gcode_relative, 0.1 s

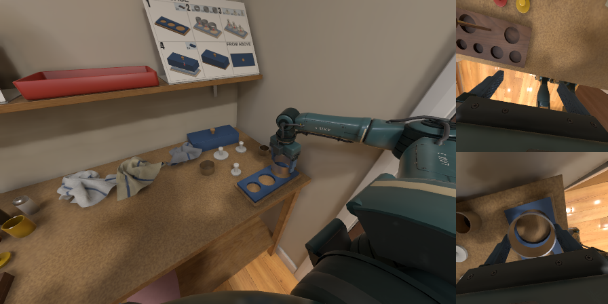R 406 -500 109, 1 -16 -99, -100 0 -1, 84. L 388 319 258, 0 0 -100, 0 -100 0, 110. Base. Head -32 36. Camera 104 -46 520, 69 -43 -58, -52 -85 0

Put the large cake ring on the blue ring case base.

T1 G91 G1 X-0.6 Y-0.2 Z-1.7 A0.0 B0.0 C0.0 S80.7
